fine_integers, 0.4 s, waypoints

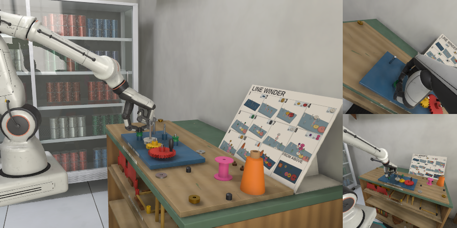R 476 -105 67, 0 0 -100, 98 -20 0, 1, tips 25 50 154, 26 81 156, 9 64 89, -14 61 80, -32 60 72. Base. Camera -91 -1173 389, 55 81 -20, 83 -56 2
47602,-10513,6749,24324,19870,-58,124,2462,5021,15382,2642,8123,15561,916,6427,8876,-1417,6128,7963,-3154,5974,7240,0,0,0

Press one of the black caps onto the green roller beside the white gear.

47573,-10532,5967,24344,19856,-125,34,2653,6430,14846,2811,6907,14923,914,6429,8866,-1446,6077,7981,-3103,5973,7242,-8,12,0
